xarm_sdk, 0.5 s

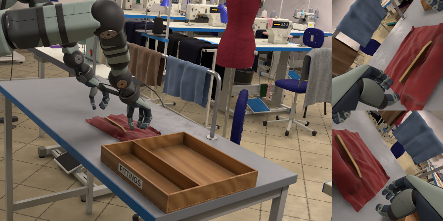R 573 -154 880, 0 1 -100, 98 20 0, 21, tips 12 23 104, 18 56 105, 3 56 105, -11 56 102. L 562 81 877, -1 -1 -100, -100 9 1, 20, tips 12 -23 105, 18 -56 105, 3 -55 105, -10 -56 102. Base. Camera -175 -1245 1354, 59 75 -30, 80 -60 9
right.set_servo_cartesian([572.9, -153.7, 880.2, -179.9, -0.4, 101.6])
right.set_gripper_position(219)
right.move_thumb(12.1, 22.7, 104.1)
right.move_index(17.8, 55.6, 105.3)
right.move_middle(3.0, 56.5, 105.4)
right.move_ring(-10.6, 56.2, 102.1)
left.set_servo_cartesian([562.1, 80.9, 877.3, 179.7, -0.5, -95.1])
left.set_gripper_position(208)
left.move_thumb(12.1, -23.1, 104.6)
left.move_index(17.5, -55.6, 105.2)
left.move_middle(2.9, -55.3, 105.3)
left.move_ring(-10.4, -56.1, 102.3)
base.move(0.0, 0.0, 0.0)

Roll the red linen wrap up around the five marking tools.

right.set_servo_cartesian([572.9, -153.8, 880.2, -179.9, -0.4, 101.6])
right.set_gripper_position(221)
right.move_thumb(12.2, 22.7, 104.2)
right.move_index(17.8, 55.7, 105.3)
right.move_middle(3.1, 55.8, 105.4)
right.move_ring(-10.6, 56.3, 102.0)
left.set_servo_cartesian([556.9, 90.2, 875.7, 179.7, -0.4, -95.4])
left.set_gripper_position(223)
left.move_thumb(12.3, -22.9, 104.5)
left.move_index(17.5, -55.3, 105.2)
left.move_middle(2.9, -56.3, 105.3)
left.move_ring(-10.6, -56.1, 102.2)
base.move(0.1, 0.2, 0.0)
